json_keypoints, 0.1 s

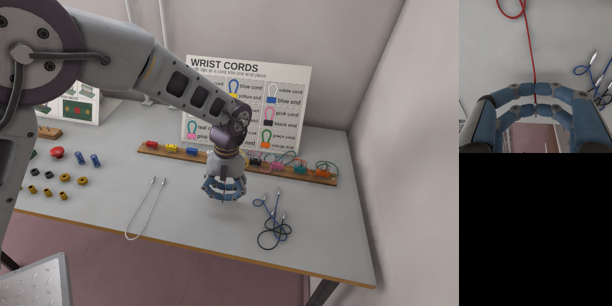R 827 134 56, -4 -4 -100, 81 -59 -1, 0, tips 19 -7 131, 18 6 130, -18 9 130, -18 -9 131. Camera 601 -259 622, 38 63 -67, 87 -49 3
{"arm": {"points": [831.8, 139.3, 176.0, 818.5, 139.8, 56.3, 834.6, 128.0, 56.2], "thumb": [18.5, -6.6, 130.6], "index": [18.4, 5.9, 130.3], "middle": [-18.4, 8.9, 130.3], "ring": [-18.4, -8.9, 130.6]}}

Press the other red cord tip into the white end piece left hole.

{"arm": {"points": [831.9, 139.4, 193.0, 818.5, 139.8, 73.3, 834.6, 128.0, 73.2], "thumb": [18.5, 5.4, 121.5], "index": [18.4, -13.1, 117.3], "middle": [-18.4, -11.1, 117.3], "ring": [-18.4, 11.1, 117.6]}}
